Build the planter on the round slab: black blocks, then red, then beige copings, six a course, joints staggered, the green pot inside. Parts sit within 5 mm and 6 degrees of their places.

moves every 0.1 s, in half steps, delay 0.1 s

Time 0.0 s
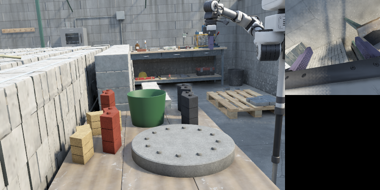C513 R599523634500600499482499402110e674491674

hold
B501502500
B502506500
B504513500
B506520500
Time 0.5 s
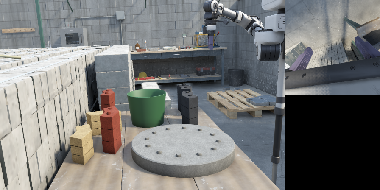C513 R598523632500600499482499402110e673491672

B508526500
B509530500
B511534500
B512538500
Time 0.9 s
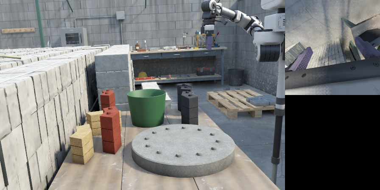C513 R592523621500600499482499402110e667491661

B513541500
B513543500
B513543500
B513542501
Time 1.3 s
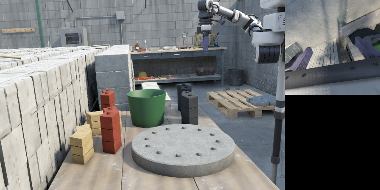C513 R583523604500600499482499402110e658491644

B513540501
B512537500
B510533500
B509529500
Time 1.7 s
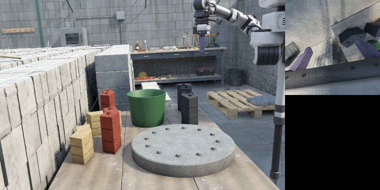C513 R575523589500600499482499402110e650491630

B507524500
B506518500
B504511500
B502505500
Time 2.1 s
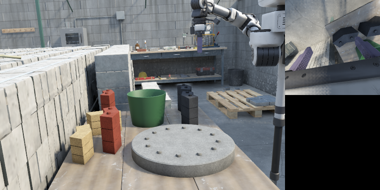C513 R571523581500600499482499402110e646491622

hold
hold
hold
hold
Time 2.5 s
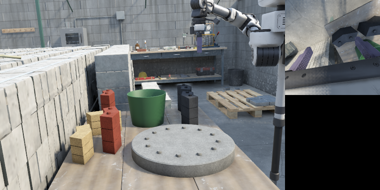C513 R571523582500600499482499402110e646491622

R497508497500508500462
R491520493500520500500
R483538486500540500500
R475556478500558500500e477500503
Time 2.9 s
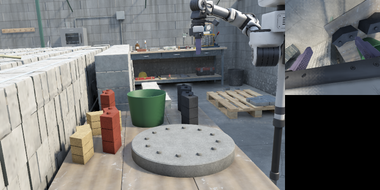C513 R569528580500600499467499406110e646490621

R468570472500574500500e467500503
R463580470500584500500e454512509
R462584468501588502500e441530515
R460582467501590502500e436534514
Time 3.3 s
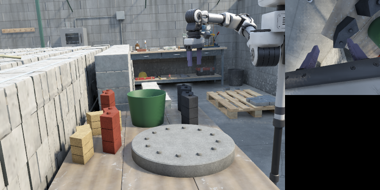C513 R561546573501600500416500445072e636493623

R460576467501590502500e435534511
R462566468500588500500e442516503
R466550471499580503500e452500495
R472532475499570503500e455512496
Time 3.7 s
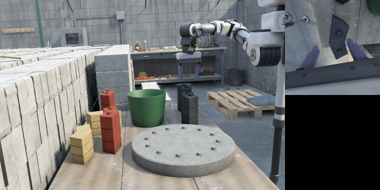C513 R554558567501600500400501497072e623496624

R479516481501550502500e466518502
R486504488500530500500
R494500496500514500500
hold
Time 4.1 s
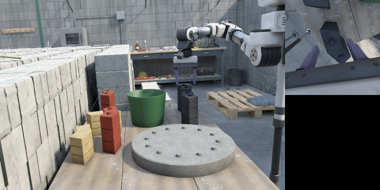C513 R551560565501600500403501523072e618498624

hold
hold
R501522497498500501500
R502546495
R501560497
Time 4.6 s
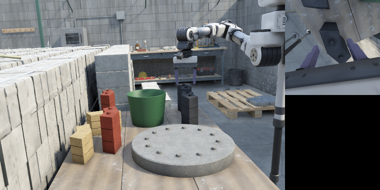C513 R551564564500600499403501523072e618500624

R500560500501500502465
R500546500
R500526500
R500512500
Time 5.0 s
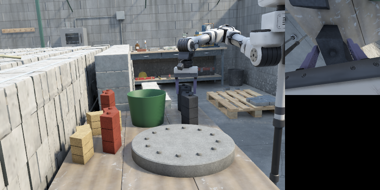C513 R551574564500600499403500523053e616504625

hold
hold
R500502500500500500500
hold
hold
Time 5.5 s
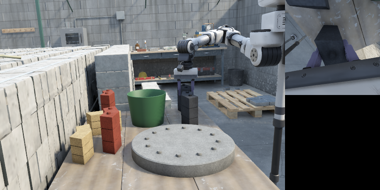C513 R551574564500600499403500523050e616504625

R500490500
R500474500
R498446496500498500500
R497424488500492500500
R488420466503474501500
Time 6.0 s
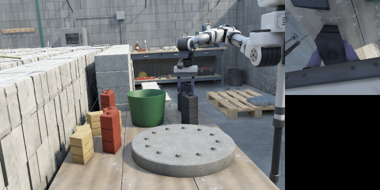C513 R551565563500600498402500521050e617501624

R478434438503452501500
R465460408502430499500
R458480387502414499500
R455492376502406499500
